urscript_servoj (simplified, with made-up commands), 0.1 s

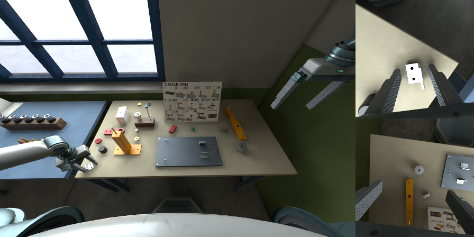R joints 85 72 -58 117 -78 115 -133, 461 -441 417, 0 0 -100, 0 100 0, 128. L joints 46 83 -88 112 67 -55 75, 367 527 6, 0 0 -100, -63 78 0, 56. Torso joints 819. Base. Head 0 50. Camera 131 0 732, 64 0 -77, 0 -100 0
right: servoj([1.4781, 1.2648, -1.0078, 2.0421, -1.3681, 2.0029, -2.3276])
right: rq_move(0)
left: servoj([0.8078, 1.4515, -1.5273, 1.9572, 1.1669, -0.9595, 1.3104])
left: rq_move(144)
set_torso([0.819])
set_base([0.000, 0.000, 0.0000])
set_head([0.0007, 0.8714])

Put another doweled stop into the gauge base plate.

left: servoj([0.8080, 1.4519, -1.5270, 1.9569, 1.1686, -0.9604, 1.3089])
left: rq_move(223)
set_base([0.000, 0.000, 0.0002])
set_head([-0.0004, 0.8713])
